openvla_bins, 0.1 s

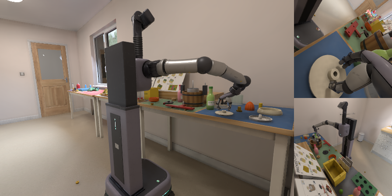R 505 69 915, 4 99 14, -67 -8 74, 44, tips 12 11 104, 20 67 105, 5 67 105, -8 34 55. Base. Camera 998, -3 -99 -15

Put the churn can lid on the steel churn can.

128 129 128 128 128 128 139 128 128 128 128 128 128 128 128 128 128 128 128 128 128 128
